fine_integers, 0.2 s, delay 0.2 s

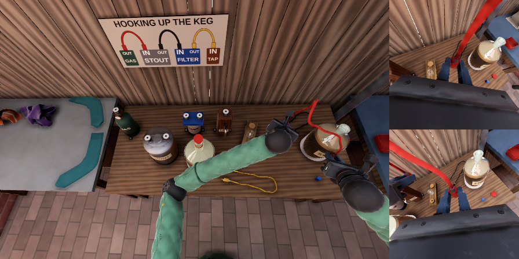R 793 -254 437, 77 -8 -64, -13 -99 -2, 18. L 933 -103 393, 71 -36 -60, -46 -89 -2, 18. Base. Camera 490 179 1125, 43 14 -89, 20 -98 -5
79321,-25391,43663,28043,-1966,13270,1811,93277,-10293,39263,25737,-6510,12872,1850,0,0,0

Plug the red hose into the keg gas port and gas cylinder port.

79451,-25411,43862,27873,-1648,13252,0,93320,-10346,39139,25584,-6171,12918,0,3,6,1
